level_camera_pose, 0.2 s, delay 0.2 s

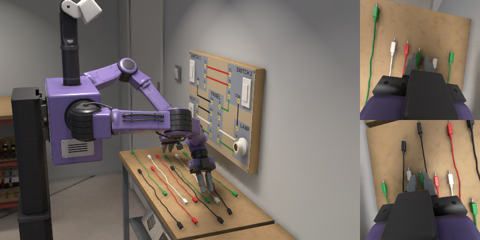R 116 693 1470, 20 82 -53, -94 0 -35, 22. L -54 693 1927, -19 82 54, 94 0 33, 22. Camera 1563, 0 27 96, 100 -2 0
R529673618520582447406500465022 L486673732481582554594500533022

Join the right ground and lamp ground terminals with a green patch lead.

R529679617520582447406500465022 L485679732480582553593500536022
